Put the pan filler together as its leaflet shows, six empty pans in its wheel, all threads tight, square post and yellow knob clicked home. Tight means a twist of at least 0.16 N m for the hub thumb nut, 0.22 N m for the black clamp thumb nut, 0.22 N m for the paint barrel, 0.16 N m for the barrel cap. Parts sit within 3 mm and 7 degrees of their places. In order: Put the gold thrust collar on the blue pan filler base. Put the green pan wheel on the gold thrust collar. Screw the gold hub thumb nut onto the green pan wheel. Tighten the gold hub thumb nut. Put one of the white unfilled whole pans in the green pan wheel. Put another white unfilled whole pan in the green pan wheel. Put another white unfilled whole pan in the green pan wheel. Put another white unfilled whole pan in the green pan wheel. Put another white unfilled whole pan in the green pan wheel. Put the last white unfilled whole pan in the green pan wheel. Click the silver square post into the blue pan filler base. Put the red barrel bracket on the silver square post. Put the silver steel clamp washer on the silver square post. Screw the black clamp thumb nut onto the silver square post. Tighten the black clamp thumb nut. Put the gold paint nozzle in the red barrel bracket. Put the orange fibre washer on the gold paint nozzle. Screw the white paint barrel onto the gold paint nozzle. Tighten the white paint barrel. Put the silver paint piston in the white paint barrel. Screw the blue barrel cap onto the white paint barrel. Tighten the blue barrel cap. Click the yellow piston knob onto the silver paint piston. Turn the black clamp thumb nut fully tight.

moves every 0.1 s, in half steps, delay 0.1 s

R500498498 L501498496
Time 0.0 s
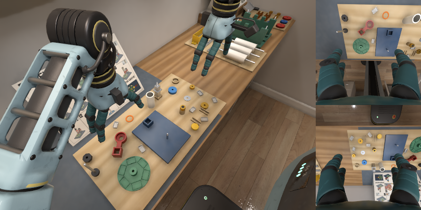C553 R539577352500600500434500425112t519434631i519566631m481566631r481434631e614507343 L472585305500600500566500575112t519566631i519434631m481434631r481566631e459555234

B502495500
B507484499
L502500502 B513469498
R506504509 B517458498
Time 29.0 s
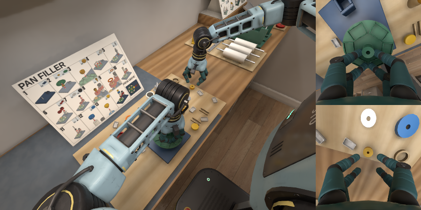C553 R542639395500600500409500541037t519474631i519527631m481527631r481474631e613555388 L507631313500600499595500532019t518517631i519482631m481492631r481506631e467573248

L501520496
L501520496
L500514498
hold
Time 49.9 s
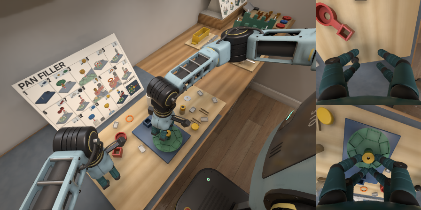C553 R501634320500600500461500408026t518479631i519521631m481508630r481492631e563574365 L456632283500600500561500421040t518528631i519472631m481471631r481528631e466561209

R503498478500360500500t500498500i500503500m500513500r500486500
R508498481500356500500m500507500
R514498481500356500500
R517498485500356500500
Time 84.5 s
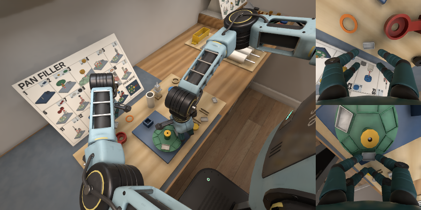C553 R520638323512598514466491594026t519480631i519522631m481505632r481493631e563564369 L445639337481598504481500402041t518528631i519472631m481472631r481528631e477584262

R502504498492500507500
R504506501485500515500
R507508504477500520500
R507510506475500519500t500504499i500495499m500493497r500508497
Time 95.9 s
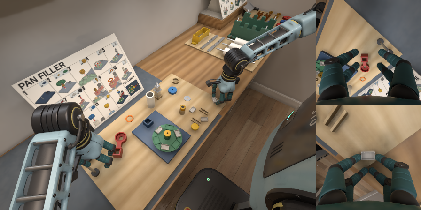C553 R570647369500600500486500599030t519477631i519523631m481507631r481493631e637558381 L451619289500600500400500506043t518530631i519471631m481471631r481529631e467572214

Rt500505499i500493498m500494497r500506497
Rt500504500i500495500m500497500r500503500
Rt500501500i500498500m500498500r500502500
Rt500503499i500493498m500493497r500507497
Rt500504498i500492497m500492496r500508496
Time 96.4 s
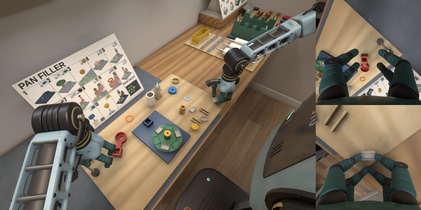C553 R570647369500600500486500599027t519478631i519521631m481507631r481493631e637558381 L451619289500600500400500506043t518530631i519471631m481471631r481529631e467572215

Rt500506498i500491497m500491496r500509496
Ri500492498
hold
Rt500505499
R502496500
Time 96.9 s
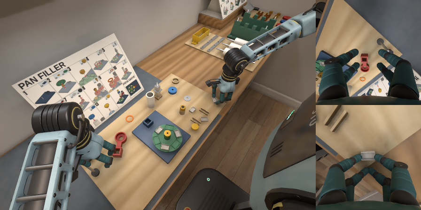C553 R570647369500600500486500599026t519479630i519521631m481506631r481494631e637558381 L451619289500600500400500506043t518530631i519471631m481471631r481529631e467572215

R502490500
R501474496500504502500
R496454491500512502500
R481442475500522500500
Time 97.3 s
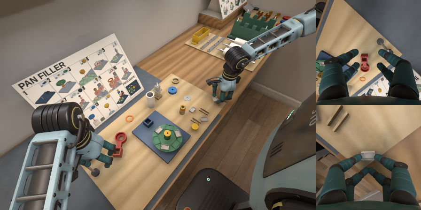C553 R570644369500600500488500599026t519479630i519521631m481506631r481494631e638558381 L451619289500600500400500506043t518530631i519471631m481471631r481529631e467572215

R461438451500528500500
R440448426500532498500e426496531
R427464411500534500500e393500535
R423480402500534500500e373504532
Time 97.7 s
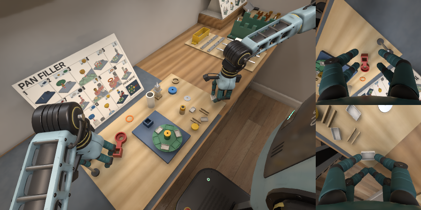C553 R562634361500600500505500600026t519479630i519521631m481506631r481494631e634557383 L451619289500600500400500506043t518530631i519471631m481471631r481529631e467572215

R421490400498534500500
R419496397498534500500
R419498397498536500500
R419498397500536502500
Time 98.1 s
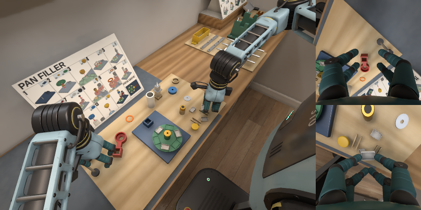C553 R548633344501600500525500597026t519479630i519521631m481506631r481494631e610559388 L451619289500600500400500506043t518530631i519471631m481471631r481529631e467572215

R419498397500534502500
R419500397500534502500
R419500397500534502500
R419502399500534502500
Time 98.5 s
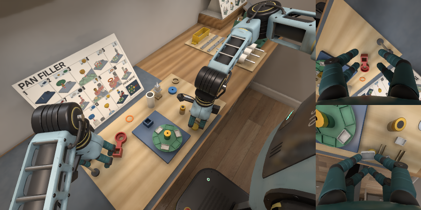C553 R533633326501600501545499589026t519479630i519521631m481506631r481494631e586563383 L451619289500600500400500506043t518530631i519471631m481471631r481529631e467572215

R423504402499534504500
R434512417499534504500
R453526441499530504500
R474530466498522502500
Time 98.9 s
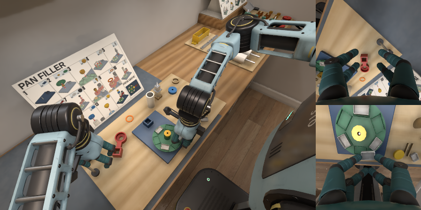C553 R521633311501600501560499580026t519479630i519521631m481506631r481494631e567568371 L451619289500600500400500506043t518530631i519471631m481471631r481529631e467572214

R490520488498512502500
hold
R502502500500502502500
R502500500
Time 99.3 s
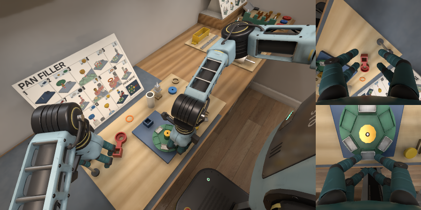C553 R517637307501600500568500573026t519479630i519521631m481506631r481494631e563571367 L451619289500600500400500506043t518530631i519471631m481471631r481529631e467572215

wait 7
R504500501
hold
hold
hold
R502500500489502502500
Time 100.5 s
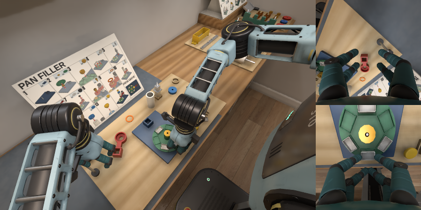C553 R517637307500600500568500573026t519479630i519521631m481506631r481494631e563571367 L451619289500600500400500506043t518530631i519471631m481471631r481529631e467572214

R502500502482502500500
R501500504474502499500
R501500504474502497500
R501502504480500496500
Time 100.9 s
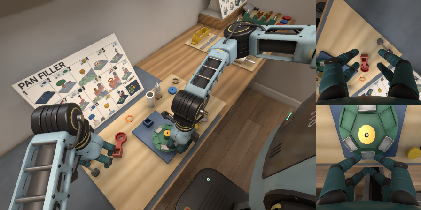C553 R517638307500600491569506572026t519479630i519521631m481506631r481494631e567572369 L451619289501600500400501506043t518530631i519471631m481471631r481529631e467572214

R502504502
R502504502
R502504502502500500500
R504504501511502504500
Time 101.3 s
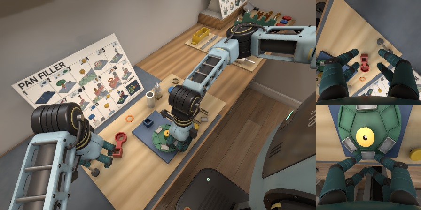C553 R517638307502598483569511572026t519479630i519521631m481506631r481494631e569574371 L451619289500600500400500506043t518530631i519471631m481471631r481529631e467572214

R504508499521502506500
R505510495527500510500
R504510493527500508500t500504499i500493498m500494497r500506497
R503506495519500506500t500501500i500498499m500498499r500502499
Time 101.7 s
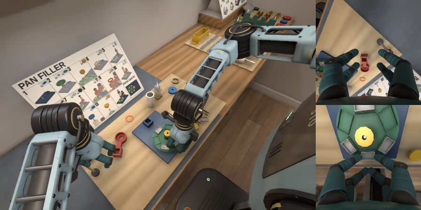C553 R517639308500600490569507572026t519479630i519520631m481506631r481494631e567573369 L451619289500600500400500506043t518530631i519471631m481471631r481529631e467572214

Rt500499500i500501500m500501500r500499500
Rt500497500i500503500m500503500r500497500
R504498501t500495500i500505500m500505500r500495500
R504494499t500490500i500510500m500519500r500481500
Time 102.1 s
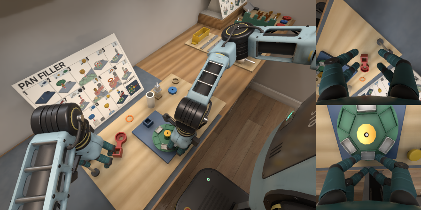C553 R517640307497600501569502572029t519477631i519522631m481508631r481492631e564572367 L451619289500600500400500506043t518530631i519471631m481471631r481529631e467572215

R502492498t500495500i500510500
Rt500501500i500504500
Ri500497500
hold
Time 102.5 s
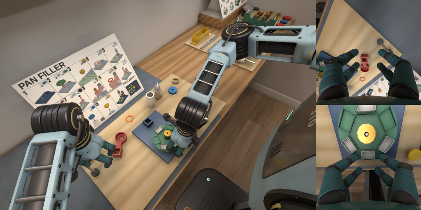C553 R517640307497600501569502572044t519470631i519531631m481524631r481476631e564572367 L451619289500600500400500506043t518530631i519471631m481471631r481529631e467572214

hold
hold
R505476503502484500500m500499500r500501500
R510458510504468499500t500503500i500494499m500493499r500507499
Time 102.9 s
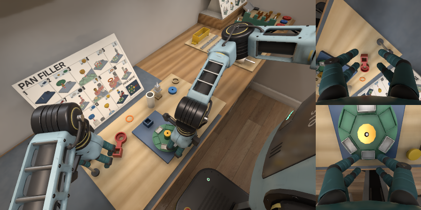C553 R517640307497600501569502572038t519473631i519527631m481527631r481473631e564572367 L451619289500600500400500506043t518530631i519471631m481471631r481529631e467572214

R524456530507440497500t500499500i500499500m500499500r500501500
R538470551509418496500t500503500i500495499m500495499r500505499
R550486566511404496500t500500501i500501500m500502500r500498500e540454543
R555494571511400494500
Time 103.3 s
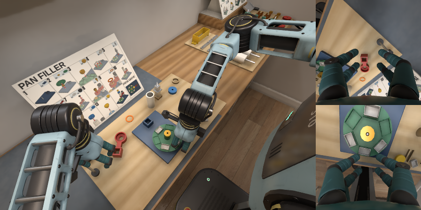C553 R520633311497600503544498590034t519474631i519524631m481523631r481477631e566566371 L451619289501600500400501506043t518530631i519471631m481471631r481529631e467572214

R555500571510398492500t500499500i500502501
R555500571511398488500
R555500571511398488500
R555500571511398488500
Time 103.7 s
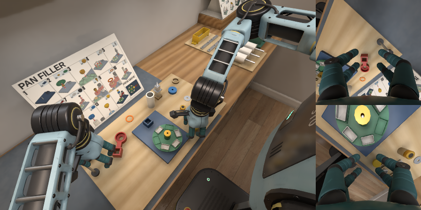C553 R530633324497600508484492598035t519474631i519525631m481525631r481475631e575559379 L451619289501600500400501506043t518530631i519471631m481471631r481529631e467572214

R555500571511398486500
R555500571512398484500
R555504571510398484500
R552512566510398482500
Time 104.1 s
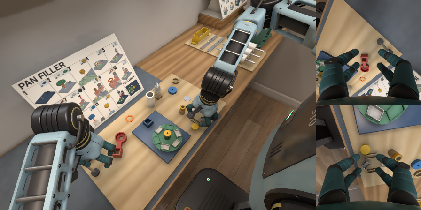C553 R539633336498599513429489570035t519474631i519525631m481525631r481475631e586553384 L451619289501600500400501506043t518530631i519471631m481471631r481529631e467572214

R542528552508398481500
R529538535508404481500e506492499
R515532517507434485500
R507516506504466493500
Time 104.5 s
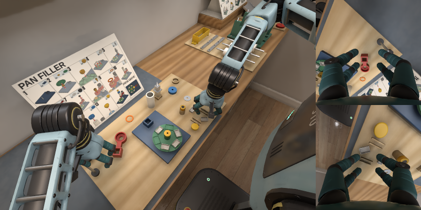C553 R547637346499599517401497516035t519474631i519525631m481525631r481475631e595551386 L451619289500600500400500506043t518530631i519471631m481471631r481529631e467572214

hold
hold
hold
hold
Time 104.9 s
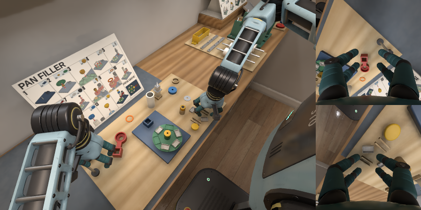C553 R547639347500598519400500500035t519474631i519525631m481525631r481475631e594550386 L451619289500600500400500506043t518530631i519471631m481471631r481529631e467572214

hold
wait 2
R502508500
R502516500
R502528500
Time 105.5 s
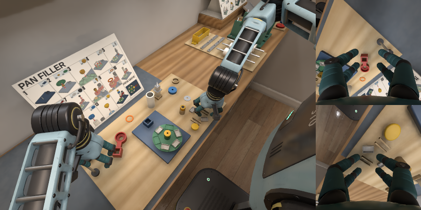C553 R547639347500598519400500501035t519474631i519525631m481525631r481475631e593550386 L451619289500600500400500506043t518530631i519471631m481471631r481529631e467572214

R500532498
R500530498
R502522498t500505500i500495500m500496500r500504500
hold
